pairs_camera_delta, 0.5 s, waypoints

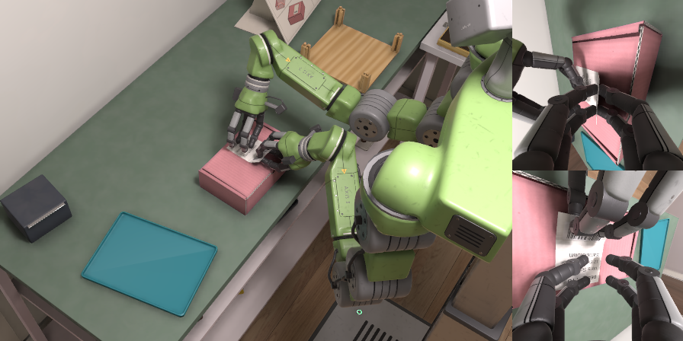R -36 -71 1634, -24 89 38, -38 27 -88, 24, tips 18 -20 147, 18 20 147, -18 20 146, -18 -20 146. L 28 -45 1622, -62 4 78, 52 77 37, 0, tips 18 6 146, 18 -5 146, -18 -7 146, -18 4 146. Base. Camera 1365, 3 -60 -80

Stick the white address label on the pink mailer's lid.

R: position x=+1 y=+7 z=+10 rotation rx=-0.3 ry=-0.3 rz=+0.1 grip=+2 thumb thumb_x=+0 thumb_y=-2 thumb_z=+0 index index_x=+0 index_y=+0 index_z=+0 middle middle_x=+0 middle_y=+0 middle_z=+0 ring ring_x=+0 ring_y=-1 ring_z=+1 | L: position x=+1 y=+0 z=+0 thumb thumb_x=+0 thumb_y=-8 thumb_z=-4 index index_x=+0 index_y=+12 index_z=-6 middle middle_x=+0 middle_y=+15 middle_z=-7 ring ring_x=+0 ring_y=-13 ring_z=-7 | base forward=+0 left=+0 turn_left=+0.0
